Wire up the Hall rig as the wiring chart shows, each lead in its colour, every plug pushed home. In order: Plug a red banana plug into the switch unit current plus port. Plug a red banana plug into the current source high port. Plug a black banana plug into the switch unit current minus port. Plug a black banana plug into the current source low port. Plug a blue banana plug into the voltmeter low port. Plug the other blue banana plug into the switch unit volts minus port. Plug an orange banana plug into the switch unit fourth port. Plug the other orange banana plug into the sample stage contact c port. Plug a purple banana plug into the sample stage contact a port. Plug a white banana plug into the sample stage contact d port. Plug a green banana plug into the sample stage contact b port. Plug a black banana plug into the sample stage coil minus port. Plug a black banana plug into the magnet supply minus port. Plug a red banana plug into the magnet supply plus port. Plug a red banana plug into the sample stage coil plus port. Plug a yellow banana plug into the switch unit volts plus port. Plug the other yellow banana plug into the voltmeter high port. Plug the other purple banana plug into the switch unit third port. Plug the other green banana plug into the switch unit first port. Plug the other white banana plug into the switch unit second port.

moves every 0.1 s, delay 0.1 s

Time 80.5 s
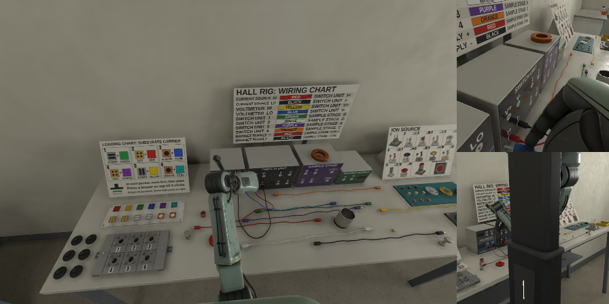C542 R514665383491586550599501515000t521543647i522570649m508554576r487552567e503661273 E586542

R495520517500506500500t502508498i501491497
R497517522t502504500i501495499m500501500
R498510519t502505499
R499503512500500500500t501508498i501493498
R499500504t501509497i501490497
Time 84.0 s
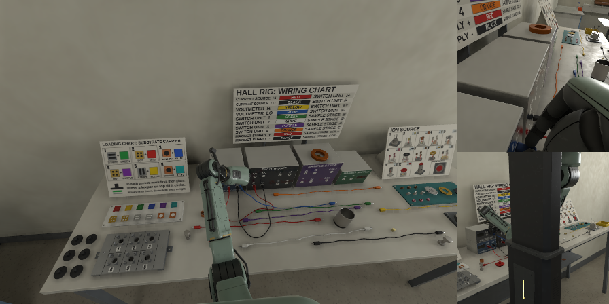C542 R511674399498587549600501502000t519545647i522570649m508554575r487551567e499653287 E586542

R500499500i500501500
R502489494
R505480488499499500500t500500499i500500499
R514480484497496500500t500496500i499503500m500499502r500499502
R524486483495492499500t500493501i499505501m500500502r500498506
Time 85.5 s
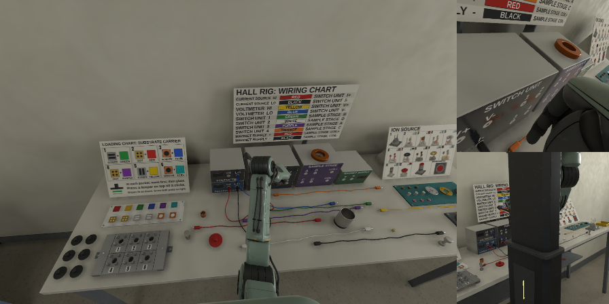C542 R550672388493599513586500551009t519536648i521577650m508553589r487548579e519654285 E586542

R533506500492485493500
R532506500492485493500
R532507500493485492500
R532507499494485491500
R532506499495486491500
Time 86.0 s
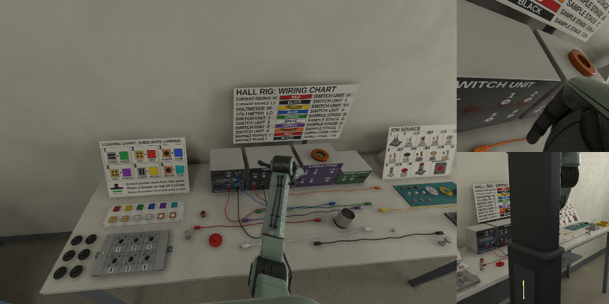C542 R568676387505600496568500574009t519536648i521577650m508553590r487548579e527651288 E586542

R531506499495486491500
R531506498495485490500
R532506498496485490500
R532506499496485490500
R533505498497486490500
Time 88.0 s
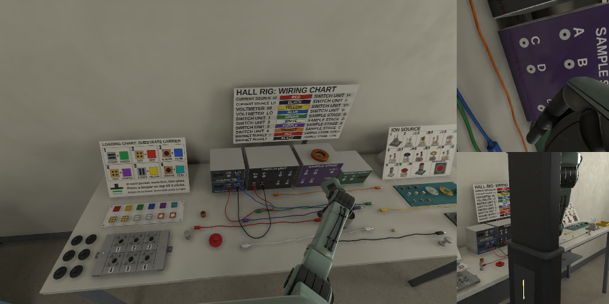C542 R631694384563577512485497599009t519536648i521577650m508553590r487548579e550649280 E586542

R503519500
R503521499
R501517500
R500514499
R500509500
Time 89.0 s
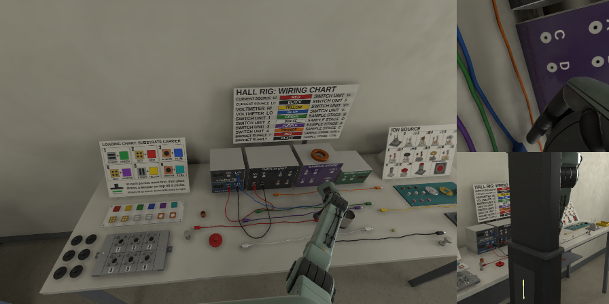C542 R631705389563577512485496599009t519536648i521577650m508553590r487548579e552646284 E586542

R498500510
R498501503
R496503497
R496504496
R499503499
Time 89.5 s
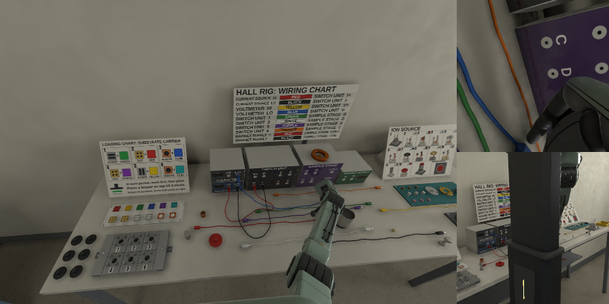C542 R629706391563577512485496599009t519536648i521577650m508553590r487548579e552644286 E586542

Rt501499500
R500502500
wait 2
Rt501502501i500496500
Rt501504501i500495500
Rt501505500i501494500
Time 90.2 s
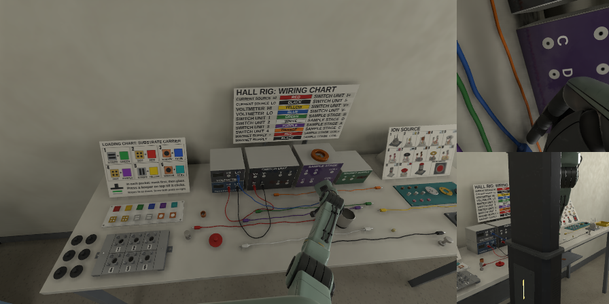C542 R629706391563576512485496599009t518536648i521576650m508553590r487548579e552644286 E586542

Rt502507500i501494500
Rt501506500i501493500
Rt501505500i501492500
Rt501505498i501493497m500500499
Rt502511496i502487495m500500497r500500497
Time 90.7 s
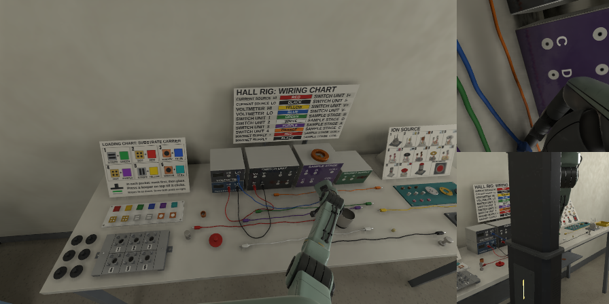C542 R629706392563576513485496599001t519542650i521570652m508553590r487548579e552644286 E586542

Rt502518493i503482492m500500496r500500496
Rt502518494i503481493m500500496
R499499498i504480492m500500496r500500497
R497494498499499500500m500500496r500500497
R492485498500498500500t502514496i503482494m500500496r500500497
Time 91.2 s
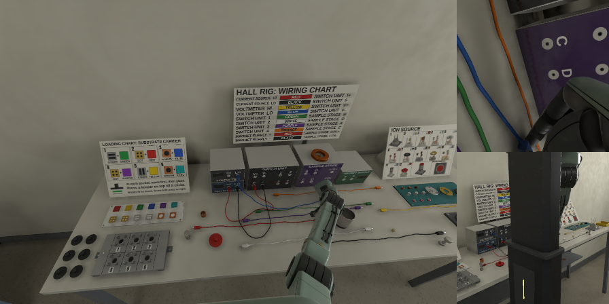C542 R629706391563577513485496599000t519544648i522570651m508553584r487548575e552644286 E586542

R486476497500496500500t502509497i501488496m500500496r500501497
R478471495500494500500t501509498i500489497m500500496r500501497
R470469494500491500500t502511497i502487496m500500497r500501497
R465469492499488500500t502514496i502485495m500501497r500501497
R462469489499486500500t502516495i503483494r500501498
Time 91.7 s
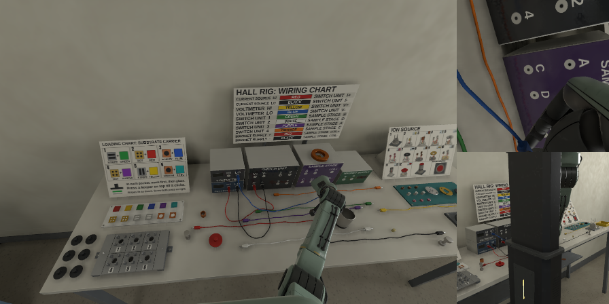C542 R619693389562576519475496597000t519542649i522569651m508553578r487550570e546651280 E586542

R460470487500486500500t502518494i503481493r500502499
R460471486500486501500
R460471485499485501500t503518494
R460471484499485501500i503480492
R459472482500486501500
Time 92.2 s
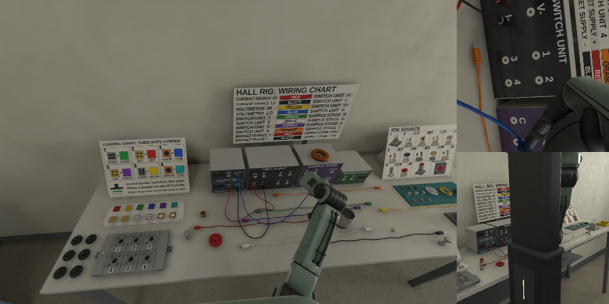C542 R597676383555576535450496587000t519543649i522569651m508554576r487552568e539658271 E586542

R460472481500486501500
R460473481499486501500
R460473480499486500500
R461473480499486501500
R461473480499486501500
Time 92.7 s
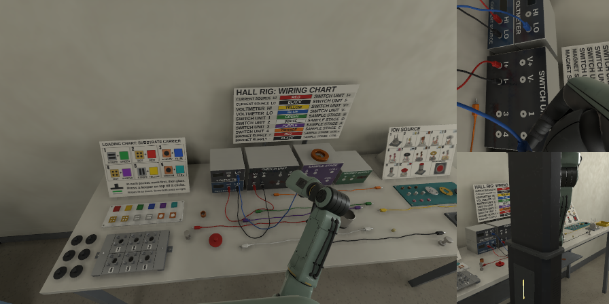C542 R574661373544576548429497571000t519543649i521569651m508554576r487552568e534661266 E586542

R460473480499485501500
R459474480499484501500
R460475481499484501500
R460477483499483501500
R463482487499482501500
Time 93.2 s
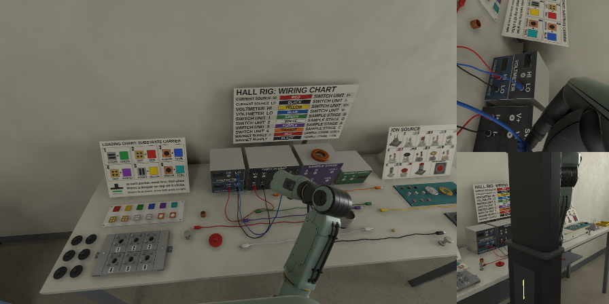C542 R552647362529576558412497548000t519543649i521569651m508554576r487552568e533662266 E586542

R469490493499481501500
R477500502500482501500
R488513513500483501500
R498525522499484501500
R507533529499486500500
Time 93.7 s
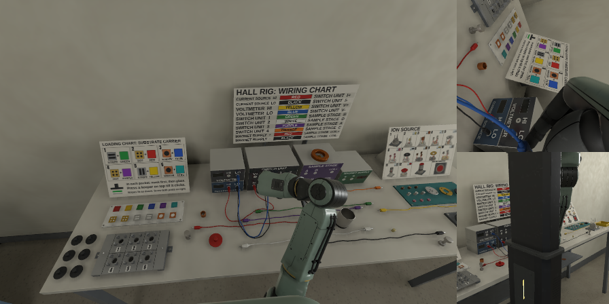C542 R536644361509576564402497517000t519543649i521569651m508554576r487552568e533660270 E586542

R513537532500489500500
R515538532500492500500
R516538531500494500500
R514537531501495500500
R512535531501496500500
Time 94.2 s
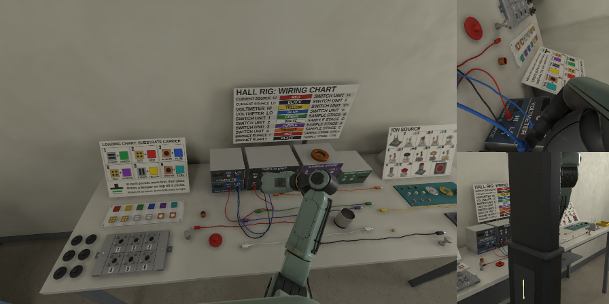C542 R542664378495577564400496497000t519543649i521569651m508554576r487552568e538655278 E586542

R508529531500497499500
R504521529
R501512522
R500505514
R500501506
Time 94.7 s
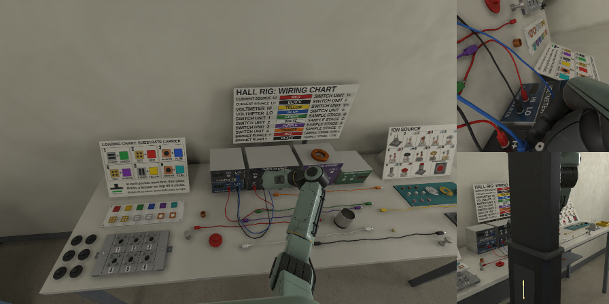C542 R545679393492577563400496492000t519543649i521569651m508554576r487552568e541647288 E586542

R500500501t503515495i503484494m500500499r500500499
Rt502509498i502490497
Rt502508498i502491497
Ri501490497
hold
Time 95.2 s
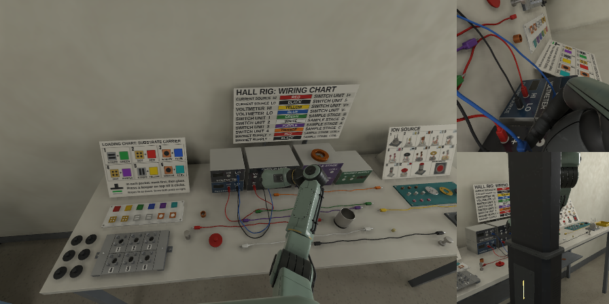C542 R545679395492577564400497492000t519542649i522569651m508554575r487552567e541646289 E586542

Rt501509497
R501499501
R502499503
R503499504
R503499504
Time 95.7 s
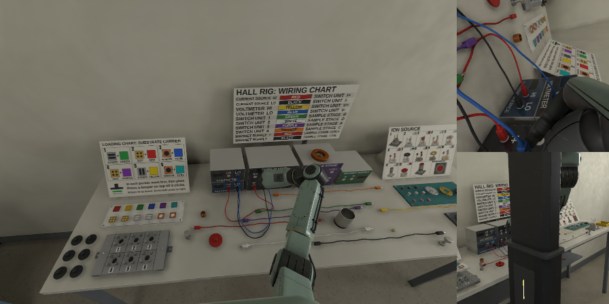C542 R545679396493577564400497492000t519542649i521569651m508554575r487552567e542646290 E586542

R501500505
R500500507
R499500508
R499499507
hold
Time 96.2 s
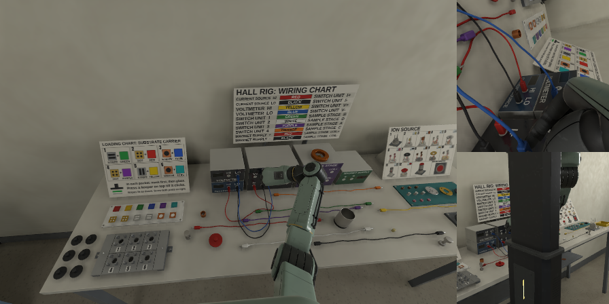C542 R546679399492577564400497492000t519542649i521569651m508554575r487552567e543643293 E586542

hold
Rt501511497i502488496
Rt501513496i502486495
R500500501501502500500t502519494i503480493m500500501r500500501
R497500501501508500500t504530488i506470486m500500502r500499502
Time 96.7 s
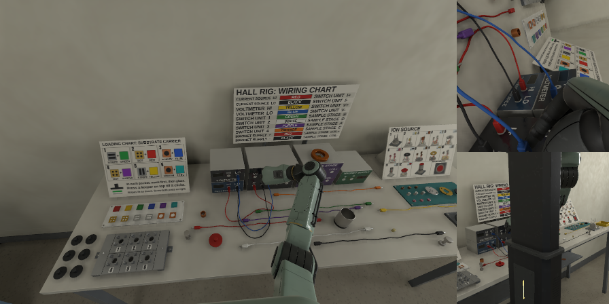C542 R546679400492577564400497492000t519542649i521569651m508554575r487552567e543642294 E586542

R496500501501512500500t505538482i508462480m500500501r500500501
R497500502501508500500
R499500504t505534485i507465483m500500499
R501500506t506536483i508462480r500500499
R501501507t506537483
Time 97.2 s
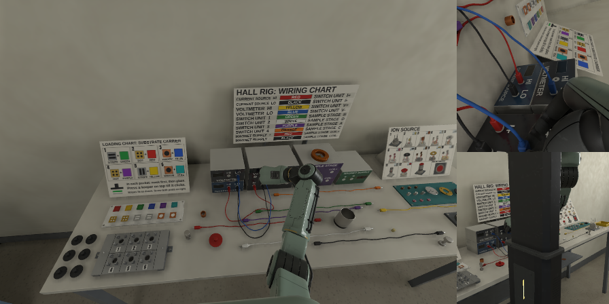C542 R545679401500576565400497504000t519544648i522569651m508554576r487552568e540647290 E586542

R501500507
R501500507
R501500508
R501501509
R501501509
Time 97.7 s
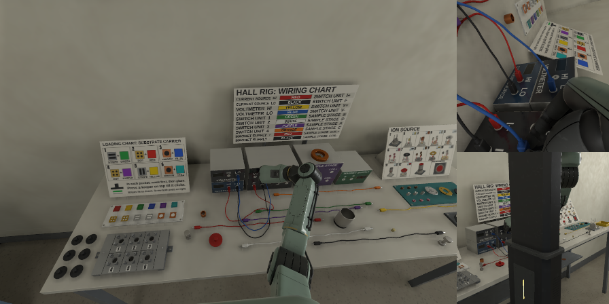C542 R545679403500576565400497504000t519544648i522569651m508554576r487552567e540645292 E586542

R502500508
hold
hold
R501500504t503525490i504474489
R500500501500500500500t501506498i501494498
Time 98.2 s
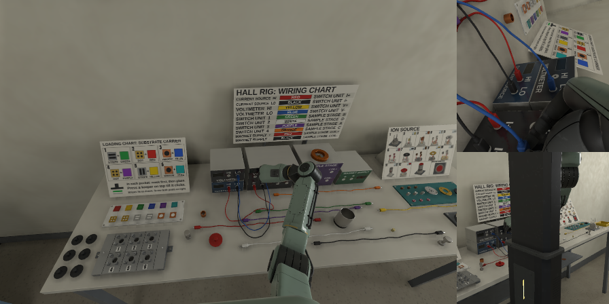C542 R545679403499576564400496503000t519544648i522569651m508554576r487552567e540645293 E586542

R500500500t500499500i499500500
R500498498i498500500
R500489494t500499500i499500500
R501480488500501500500i500500499
R503479484497504500500t500497500i500503499m500500501r500500501
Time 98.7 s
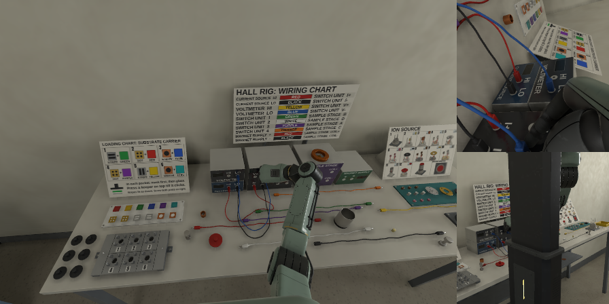C542 R545677401500576564400496503002t519542648i522571651m508554576r487552567e540646291 E586542

R505484484495507500500t500493500i499507499m500500502r500498506
R506492488492510501500t500491500i498509500m500499508r500497508
R507498493490512502500m500499505r500497508
R507502497489514502500m500499508r500499506
R507503498489515502500m500500506r500500504
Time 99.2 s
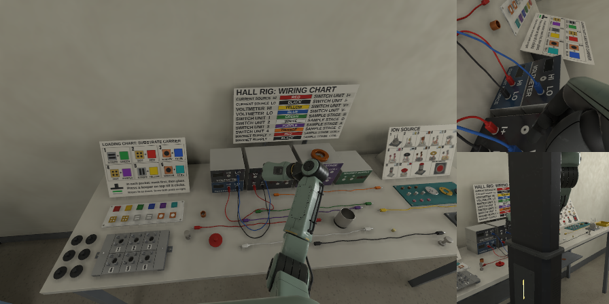C542 R548670394509584553402497521014t519533648i520580650m508553582r487548576e539648288 E586542

R506503499490515503500m500500506
R506503500490514503500
R507503501490514504500
R507503501490515505500
R506504501490515505500
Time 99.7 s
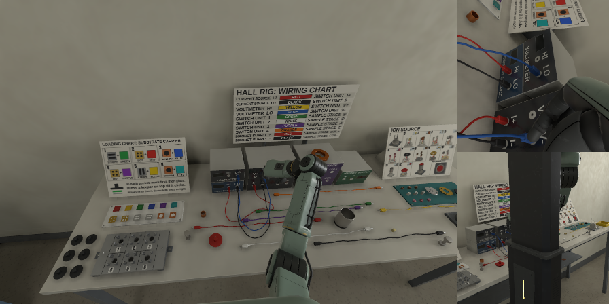C542 R552673393514594531413497549015t519532648i520580650m508552589r487548579e539646291 E586542

R506503501491514505500
R507502500492514506500
R508503500492515507500
R508503500492515507500
R508502500493514508500
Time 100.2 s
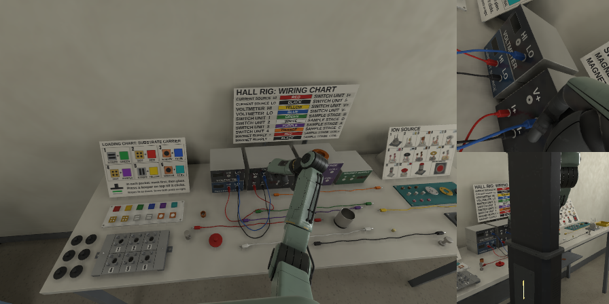C542 R556675392509599511430498571015t519532648i520580650m508552589r487548579e541643294 E586542

R507503500493514508500
R508503500493515508500
R508503500494515509500
R509503500495515510500
R509503499496515510500
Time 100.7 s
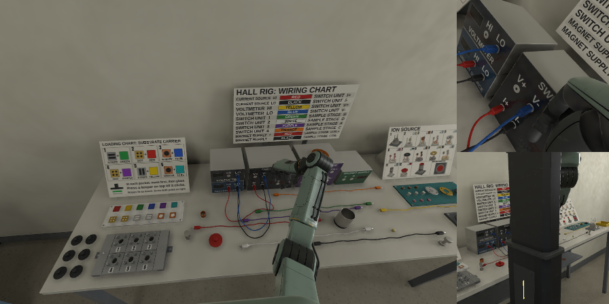C542 R559676392495600498450499587015t519532648i520580650m508552589r487548579e544641295 E586542

R508503499496515509500
R508504498496515510500
R508503499497514510500
R509504498497514510500
R509504498498515511500
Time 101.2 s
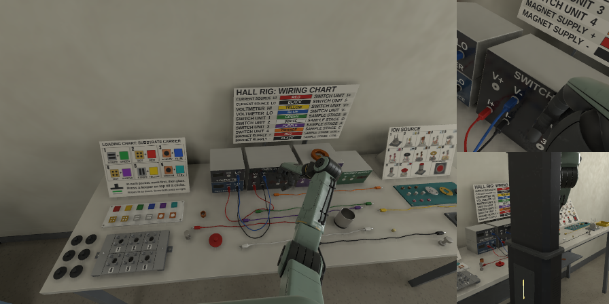C542 R563678391475597495477499597015t519532648i520580650m508552589r487548579e547641293 E586542

R509504498499515511500
R509503498499515511500
R509504497500515511500
R508505497501515511500
R509506497501515510500
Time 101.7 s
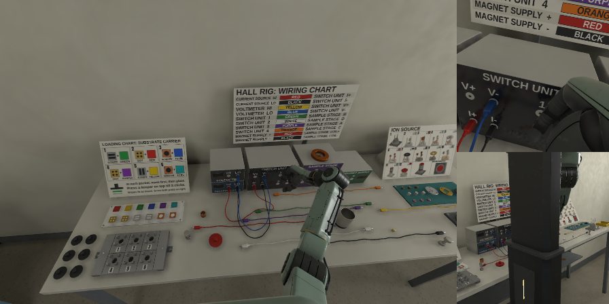C542 R567680391454589502505500600015t519532648i520580650m508552589r487548579e549644288 E586542

R508507497502515510500
R509509496503515511500
R509511496503515511500
R508515497503514509500
R507520497503512508500
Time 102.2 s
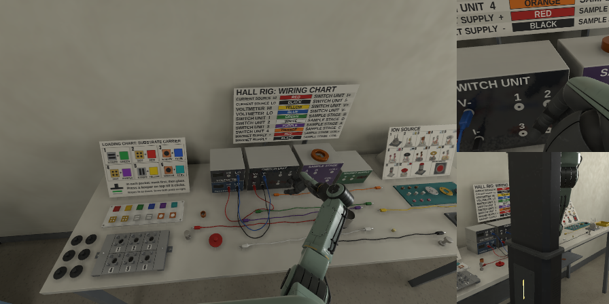C542 R571684390440577521533501594015t519532648i520580650m508552589r487548579e548650279 E586542

R504525497502508506500
R502524499502505503500
R501516500
hold
hold
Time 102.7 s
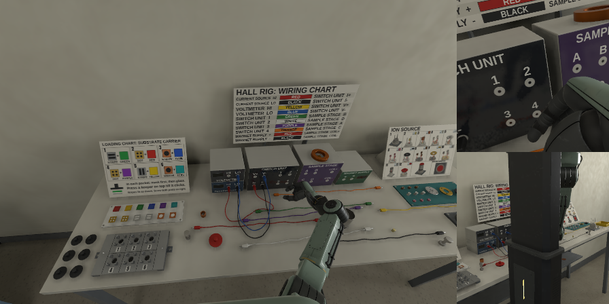C542 R573695389437571532546501589015t519532648i520580650m508552589r487548579e546654275 E586542

hold
R493504506
R487510513
R485515516
R486518515
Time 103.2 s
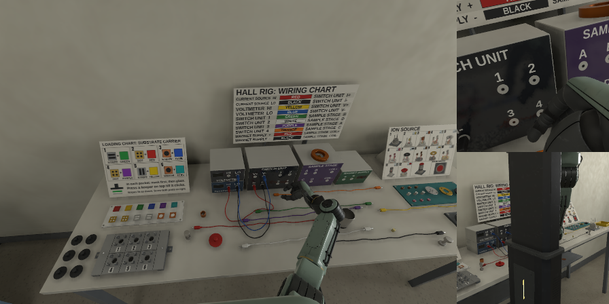C542 R570697392437571532546501589015t519532648i520580650m508552589r487548579e545653277 E586542

R488518510
R493515505
R497511502
R499508500
R500505500
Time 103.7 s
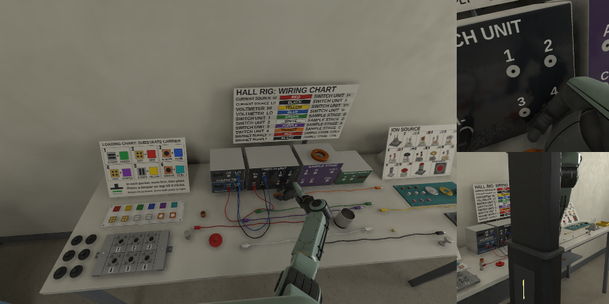C542 R565706397437571532546501589015t519532648i520580650m508552589r487548579e544651280 E586542

R500502500
hold
hold
Rt499503500i500496500
Rt499504500i500495500
Rt499504500i500494500
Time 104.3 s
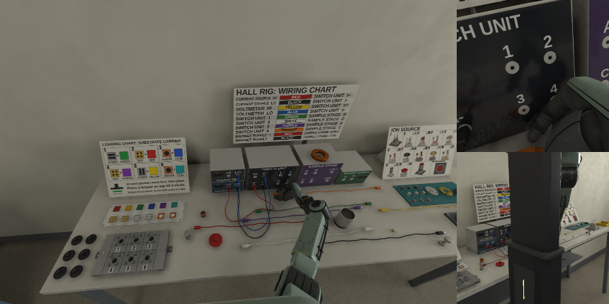C542 R566706397437571532546501589013t520533649i520578650m508552589r487548579e544651280 E586542

Rt499504500i501494500
Rt499504500i501494500
Rt499504500i501494500
Rt499505500i501494500
Rt498502500
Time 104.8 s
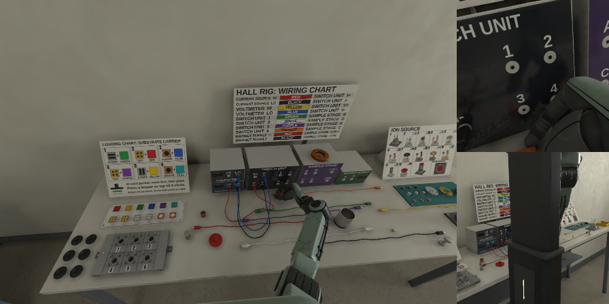C542 R566706397437571532546501589005t521537649i522570651m508552589r487548579e544651280 E586542

Rt499507498i501493497m500500499
Rt500513496i502487495m500500496r500500497
Rt500519493i502484493r500500496
Rt500518494m500500496
R501497499t500518494i503483494m500500496r500500497
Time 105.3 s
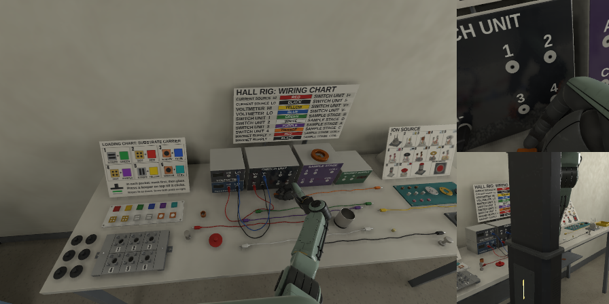C542 R565706397437571532546501589001t521540648i522566650m508553586r487548576e544651280 E586542

R502491497m500500496r500500497
R504481494500503500500t500512497i502488496m500500496r500500497
R505472490500506500500t499508498i501493498m500500496r500501497
R504469489500510500500m500500496r500501497
R502471490500514500500t500511497i501490497m500500497r500501497
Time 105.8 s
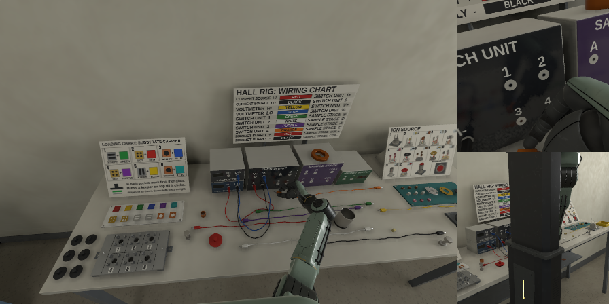C542 R567697394440571536552501586002t520539649i522567650m508553579r487549571e542655276 E586542

R501475492500516501500t501513496i502488495m500501498r500501497
R501479495500517501500t502515496i503486495m500501498r500501498
R503483496500518500500t502517495i503485494r500502499
R504486497500518500500t502518494i503483493
R505487497500518500500
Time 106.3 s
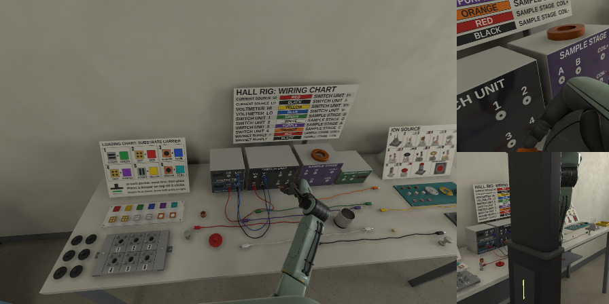C542 R570685391454571553576501565001t521540648i523567650m508554576r487551568e533662266 E586542

R505488498500518500500
R507490499500518500500i502483494
R507492499500518500500
R507493499500518500500
R508493500500518500500
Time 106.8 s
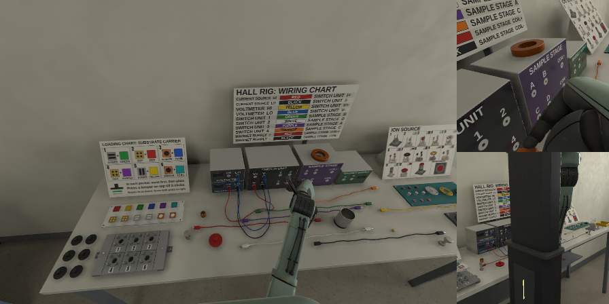C542 R575679390476571567595502532001t521540648i522567650m508554575r487552568e526664264 E586542

R507494499500518500500
R506495499500518500500
R506498498500518499500
R505500497499518499500
R502505496499518500500
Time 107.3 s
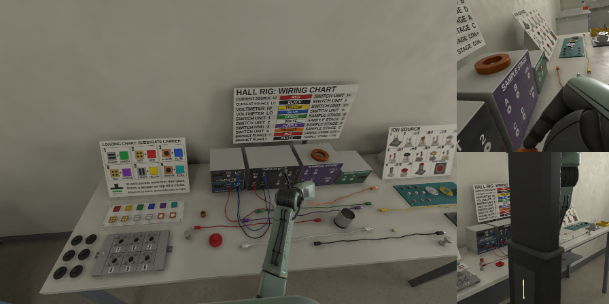C542 R579677389498570571600501502001t521540648i522567650m508554575r487552568e524663266 E586542

R500511496500516500500
R499519499500513500500
R498529504500510500500t502515495i503485494
R497534510500507500500t502509498i502490497r500500499
R497533517499504500500t501508498i501492497
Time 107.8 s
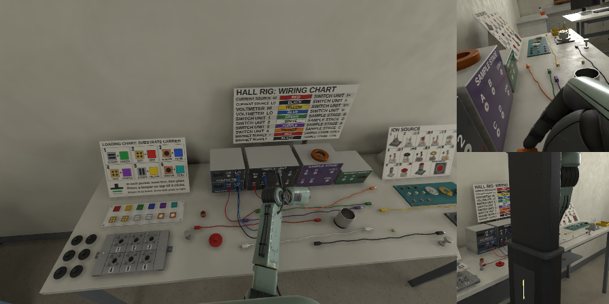C542 R580687389515570570597502477001t521540648i522567650m508554575r487552568e521662270 E586542

R498525520t501511497i501490496
R498513517t501513496i502488495
R498505511500500500500t501515495i502487495
Rt501513496i502488496
R500500500t501508498i501493498
